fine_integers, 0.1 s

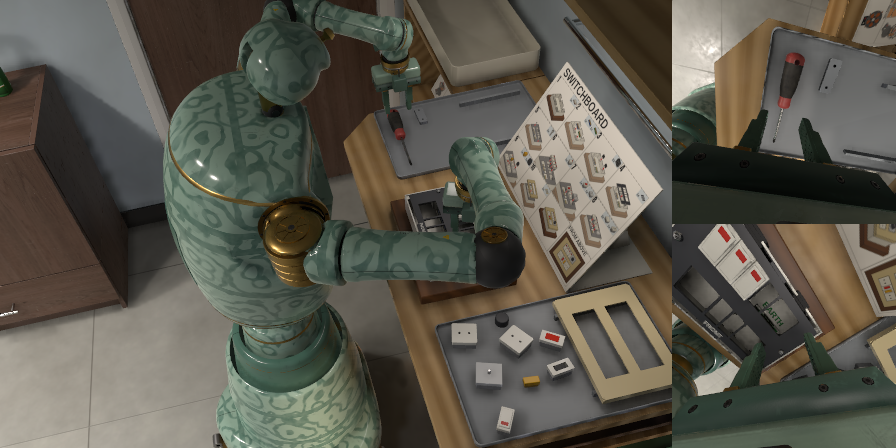R 440 -93 124, 1 0 -100, 90 -43 1, 55. L 409 370 110, 0 0 -100, 100 -2 0, 44. Base. Camera 85 -1005 1242, 6 67 -74, 97 -21 -11
44012,-9349,12373,26547,16706,184,5471,40861,36956,10998,22398,21998,19,4420,0,0,0

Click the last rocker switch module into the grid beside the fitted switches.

43106,-14662,11665,28392,13351,10,5471,40860,36943,11009,22406,22004,33,4420,-11,5,1
